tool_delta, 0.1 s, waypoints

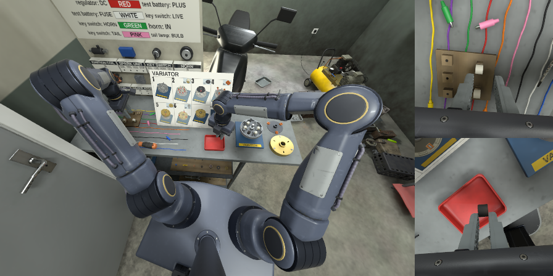R 63 581 365, 1 100 0, 83 0 -56, 13. L -433 584 511, 0 100 0, 2 0 -100, 28. Base. Head 17 59. Camera 676, 0 85 52, 100 0 0

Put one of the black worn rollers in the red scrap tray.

R495497502501499499498 L500500500 B500500500 E497499
